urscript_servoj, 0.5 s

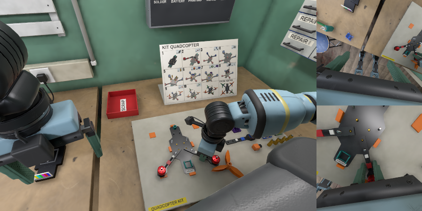R joints 94 70 -97 128 70 -76 25, 351 -310 847, 0 0 -100, 60 -80 0, 22. L joints 109 22 -65 119 -80 112 -82, 360 68 1097, 0 0 -100, 0 -100 0, 110. Torso joints 450. Base. Head -25 43. Camera 163 -35 1370, 66 -31 -68, -42 -91 0
servoj([1.6373, 1.2201, -1.6890, 2.2375, 1.2288, -1.3276, 0.4287]) # right
rq_move(205) # right
servoj([1.9032, 0.3883, -1.1414, 2.0692, -1.4009, 1.9507, -1.4350]) # left
rq_move(0) # left
set_torso([0.450])
set_base([0.000, 0.000, 0.0000])
set_head([-0.4350, 0.7522])

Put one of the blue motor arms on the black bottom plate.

servoj([1.6763, 1.2789, -1.6177, 2.2764, 1.3135, -1.3957, 0.6572]) # right
servoj([1.9036, 0.3876, -1.1416, 2.0694, -1.4008, 1.9507, -1.4341]) # left
